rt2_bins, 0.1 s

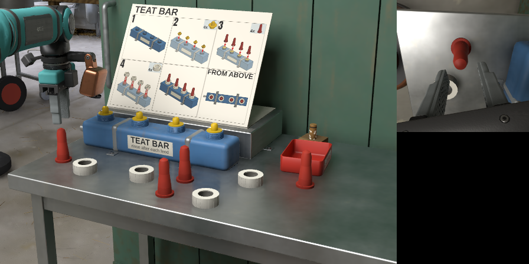R 547 260 114, 0 0 -100, 93 36 0, 38. Camera -518 -839 583, 79 52 -32, 55 -84 -1

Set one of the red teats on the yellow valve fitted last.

0 128 128 128 128 128 128 166
